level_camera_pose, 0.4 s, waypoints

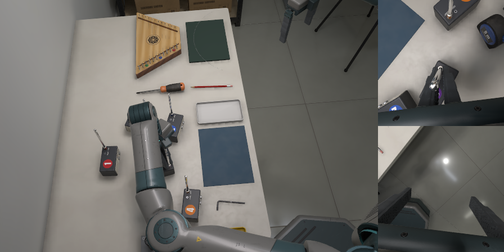R 362 914 945, 0 100 0, 77 0 64, 128. L -120 1056 474, 18 97 -14, -61 0 -79, 9. Camera 1126, -4 86 51, 100 4 0
R591728486500600500577500564128 L470764369518597486439500421009

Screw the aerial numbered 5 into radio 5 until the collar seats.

R590729486 L472765369497597477401500515000
